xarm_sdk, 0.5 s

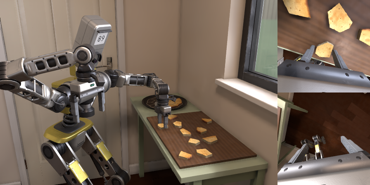R 358 -345 317, 0 0 -100, -13 -99 0, 110. L 386 245 36, 0 0 -100, 78 -62 0, 60. Base. Camera 900 -971 650, -46 83 -31, 88 48 -2
right.set_servo_cartesian([357.6, -344.9, 317.4, -179.9, 0.2, -7.2])
right.set_gripper_position(850)
left.set_servo_cartesian([386.0, 245.3, 35.8, 179.9, 0.0, 51.4])
left.set_gripper_position(466)
base.move(0.0, 0.0, 0.0)

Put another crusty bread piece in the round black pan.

left.set_servo_cartesian([386.0, 245.3, 44.8, 179.9, -0.1, 50.9])
left.set_gripper_position(366)
base.move(0.2, 0.0, 0.0)
